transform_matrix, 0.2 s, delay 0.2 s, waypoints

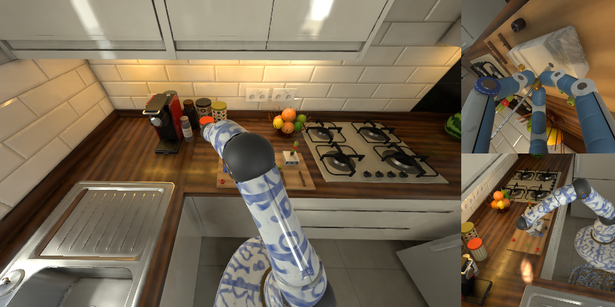R 486 151 999, 11 -68 -73, 80 49 -34, 10, tips 0 -13 146, 9 6 146, -13 9 147. Base. Camera 20 166 1546, 68 12 -72, 18 -98 0
matrix: -0.587 0.803 0.107 0.486 0.548 0.490 -0.678 0.151 -0.597 -0.339 -0.727 0.999; gripper: 0.010; thumb: 0.000 -0.013 0.146; index: 0.009 0.006 0.146; middle: -0.013 0.009 0.147
base: 0.000 0.000 0.000

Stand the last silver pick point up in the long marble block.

matrix: -0.586 0.803 0.110 0.488 0.544 0.490 -0.681 0.154 -0.601 -0.339 -0.724 1.000; gripper: 0.000; thumb: 0.000 -0.009 0.144; index: 0.005 0.004 0.144; middle: -0.008 0.004 0.144
